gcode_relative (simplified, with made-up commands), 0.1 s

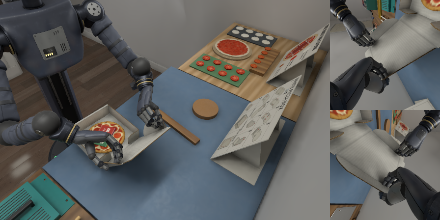R 695 -128 195, 83 -8 -55, 7 100 -5, 19, tips 17 31 123, 20 63 124, 4 66 124, -13 65 121, -28 67 109. L 680 96 196, 81 20 -55, -21 98 5, 1, tips 16 -41 121, 20 -56 123, 4 -58 122, -12 -60 122, -28 -62 109. Base. Camera 1062 -278 821, -48 50 -72, 70 71 3

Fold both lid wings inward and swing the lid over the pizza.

T1 G91 G1 X-1.9 Y1.9 Z1.3 A-0.4 B2.4 C-1.1 S1.0
T1 M100 (thumb) 0.0 1.7 -0.7
T1 M100 (index) 0.0 -2.0 -0.6
T1 M100 (middle) 0.0 -2.0 -0.7
T1 M100 (ring) 0.0 -1.6 0.0
T1 M100 (little) 0.0 -1.6 0.0
T2 G91 G1 X-2.3 Y-2.2 Z1.4 A0.1 B2.3 C1.2 S0.0
T2 M100 (thumb) 0.0 -1.4 -0.7
